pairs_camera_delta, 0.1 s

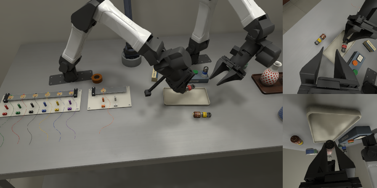R 162 -17 886, 66 29 70, -38 -67 64, 24. L 278 -53 809, -59 75 29, -54 -64 54, 36. Camera 686, 1 -69 -73

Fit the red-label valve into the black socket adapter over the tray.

R: position x=+0 y=+4 z=+4 rotation rx=+0.0 ry=-0.1 rz=+0.1 grip=-10 | L: position x=-1 y=-1 z=+0 rotation rx=-0.2 ry=+0.0 rz=+0.0
